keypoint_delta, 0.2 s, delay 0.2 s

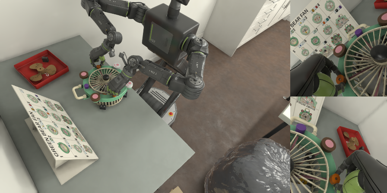R -189 832 841, 0 100 2, -99 1 -14, 8, tips 8 29 123, 16 58 124, 6 45 63, -10 43 56, -22 41 51. L -67 829 643, -1 100 0, 82 0 57, 6, tips 16 -35 123, 16 -68 125, 6 -45 63, -10 -43 56, -22 -41 51. Base. Camera 962, 9 79 60, 99 -12 0

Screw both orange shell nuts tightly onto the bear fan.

R500499497506500501497500501t500497500i500503500m500500501r500501499l500500500 L500501501503500502496500497t500502500i500498500m500500500r500500500l501500501 B500500500
